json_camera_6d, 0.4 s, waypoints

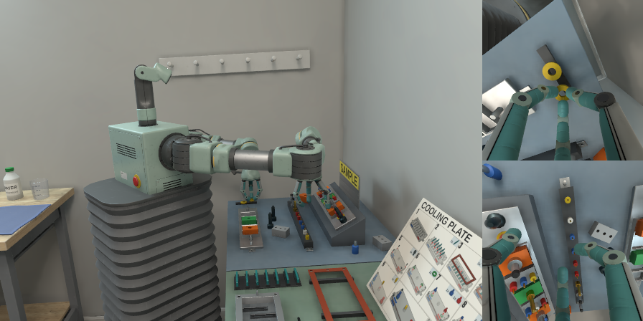R 252 154 1435, 5 97 25, -79 -11 60, 71, tips 0 -75 147, 24 14 147, -24 14 146. L 49 171 1814, 5 97 25, -2 -25 97, 15, tips 0 14 146, 14 -8 146, -14 -7 146. Base. Camera 1502, -6 -97 -25
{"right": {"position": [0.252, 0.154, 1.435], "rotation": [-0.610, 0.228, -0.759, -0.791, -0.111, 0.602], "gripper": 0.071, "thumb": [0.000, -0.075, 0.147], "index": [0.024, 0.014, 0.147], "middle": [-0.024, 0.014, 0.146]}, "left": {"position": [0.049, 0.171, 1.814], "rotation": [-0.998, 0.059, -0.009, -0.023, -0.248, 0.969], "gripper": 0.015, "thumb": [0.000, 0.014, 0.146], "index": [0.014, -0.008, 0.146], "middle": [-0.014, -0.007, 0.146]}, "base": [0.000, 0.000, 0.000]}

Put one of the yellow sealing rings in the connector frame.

{"right": {"position": [0.252, 0.154, 1.434], "rotation": [-0.610, 0.229, -0.759, -0.791, -0.111, 0.602], "gripper": 0.072, "thumb": [0.000, -0.075, 0.147], "index": [0.025, 0.014, 0.146], "middle": [-0.025, 0.014, 0.146]}, "left": {"position": [0.032, 0.167, 1.705], "rotation": [-0.998, 0.059, -0.008, -0.023, -0.248, 0.968], "gripper": 0.000, "thumb": [0.000, 0.009, 0.144], "index": [0.006, -0.004, 0.142], "middle": [-0.006, -0.003, 0.142]}, "base": [0.000, 0.000, 0.000]}
